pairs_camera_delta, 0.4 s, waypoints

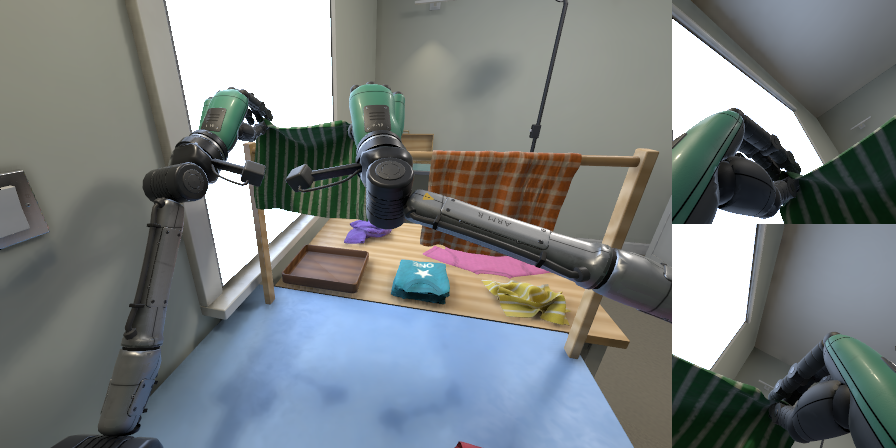R 39 -176 501, -1 -21 98, -3 -98 -21, 0, tips 14 38 124, 20 50 126, 5 50 126, -12 50 121, -27 58 109. L -133 -190 546, 30 -19 93, -4 98 22, 0, tips 15 -40 124, 23 -53 126, 4 -50 125, -12 -45 120, -27 -49 110. Base. Head 9 14. Camera 1308, -2 -92 -39

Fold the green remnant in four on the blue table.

R: position x=-4 y=-14 z=-30 rotation rx=-6.5 ry=+0.1 rz=+0.1 grip=+1 thumb thumb_x=+3 thumb_y=+16 thumb_z=-5 index index_x=+0 index_y=-11 index_z=-4 middle middle_x=+0 middle_y=-6 middle_z=-3 ring ring_x=+0 ring_y=+0 ring_z=+0 little little_x=-1 little_y=-1 little_z=+0 | L: position x=-5 y=-14 z=-29 rotation rx=-6.0 ry=+0.2 rz=+2.1 grip=+1 thumb thumb_x=+1 thumb_y=-14 thumb_z=-5 index index_x=-3 index_y=+11 index_z=-4 middle middle_x=+0 middle_y=+3 middle_z=-2 ring ring_x=+0 ring_y=+0 ring_z=+0 little little_x=+0 little_y=+0 little_z=+0 | base forward=+0 left=+0 turn_left=+0.0
